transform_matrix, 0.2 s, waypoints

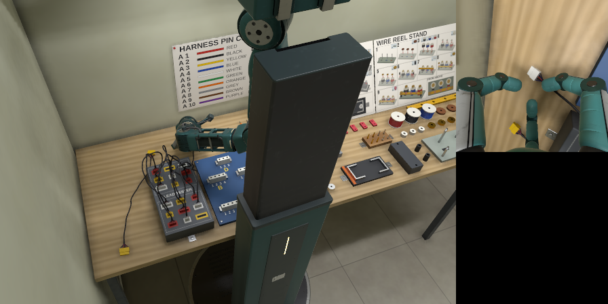R 377 112 821, 40 -14 -90, -86 28 -43, 34, tips 0 -26 136, 22 13 137, -22 12 136. Base. Camera -630 386 1924, 61 -26 -75, -38 -93 2
matrix: -0.315 -0.860 0.401 0.377 -0.949 0.281 -0.143 0.112 0.010 -0.426 -0.905 0.821; gripper: 0.034; thumb: 0.000 -0.026 0.136; index: 0.022 0.013 0.137; middle: -0.022 0.012 0.136
base: 0.000 0.000 0.000

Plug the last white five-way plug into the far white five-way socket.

matrix: -0.323 -0.857 0.402 0.385 -0.946 0.292 -0.138 0.104 0.001 -0.425 -0.905 0.810
